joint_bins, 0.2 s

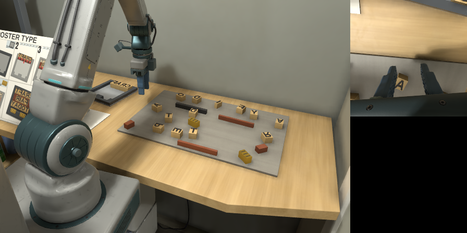R joints 17 27 23 106 -13 50 -80, 543 10 78, 0 0 -100, 100 5 0, 39. Torso joints 485. Base. Camera -306 -354 503, 83 24 -51, 28 -96 2

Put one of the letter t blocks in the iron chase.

155 116 131 151 131 115 89 91 128 128 128 128
